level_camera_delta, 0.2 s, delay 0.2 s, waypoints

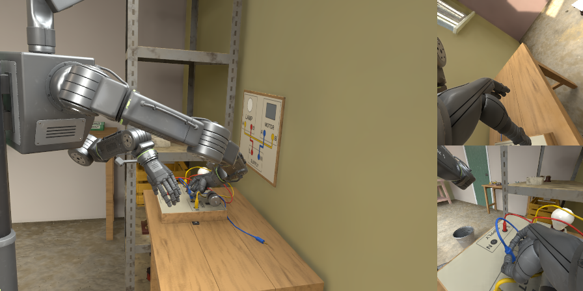R -75 430 1112, -58 77 -28, -44 0 90, 2, tips 14 29 90, 16 48 92, 6 38 52, -8 37 46, -18 35 43. L -144 383 961, 27 94 20, -59 0 81, 81, tips 13 10 103, 18 -89 104, 3 -90 105, -11 -90 102, -24 -88 86. Base. Camera 492, 1 21 98, 100 -7 0

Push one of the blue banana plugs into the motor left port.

R500502500500500500499t501507497i501493496m500499501r500500500l500500501 L500500500501501499500 B500500500
